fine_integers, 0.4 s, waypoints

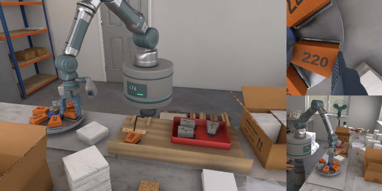R 576 -85 865, -2 6 -100, -31 95 6, 66. Base. Camera 1157 610 1353, -79 -44 -42, -49 87 -1
57608,-8471,86474,4848,-30926,-909,6559,0,0,0

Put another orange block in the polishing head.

57533,-8220,85971,4812,-31076,-108,5586,15,0,0
